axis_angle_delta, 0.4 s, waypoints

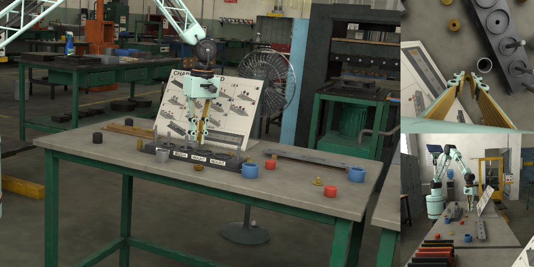R 567 -639 40, 0 0 -100, -81 59 0, 17. Base. Camera -1049 -1403 481, 88 41 -23, 44 -90 8

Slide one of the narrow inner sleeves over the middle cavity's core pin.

position: -0.8 -0.2 3.2; rotation: -0.13 -0.10 0.99 0.5; gripper: 1.0
